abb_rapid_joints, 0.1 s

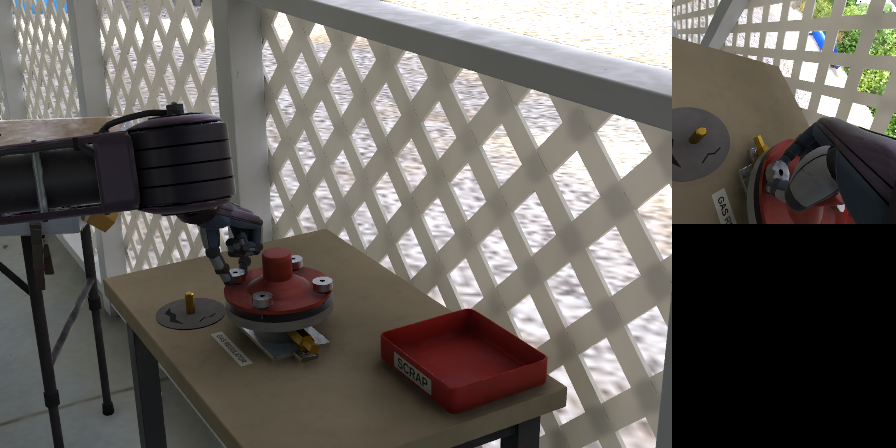R joints 108 59 -120 125 50 -61 69, 482 -202 84, 3 -12 -99, 99 14 1, 7, tips 12 26 104, 13 56 105, 6 36 56, -8 34 51, -18 34 45. Torso joints 626. Base. Camera -299 -1114 613, 68 64 -36, 67 -74 -3
MoveAbsJ [108.0,59.2,-120.1,124.7,49.9,-60.9,68.7], vmax, fine, tool0;
g_MoveTo 7.3;
Set_thumb [12.4,26.2,103.8];
Set_index [12.7,55.9,104.7];
Set_middle [5.8,36.3,56.5];
Set_ring [-8.4,33.8,51.0];
Set_little [-17.5,34.1,45.4];
Set_torso [625.6];
Set_base [0.0,0.0,0.0];

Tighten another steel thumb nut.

MoveAbsJ [107.6,55.5,-119.5,124.8,49.5,-69.0,80.6], vmax, fine, tool0;
g_MoveTo 0.0;
Set_thumb [18.6,65.1,79.8];
Set_index [21.7,14.8,78.7];
Set_middle [5.8,36.4,54.4];
Set_ring [-8.4,33.7,49.4];
Set_little [-17.8,34.5,44.0];
Set_base [0.1,0.0,0.0];
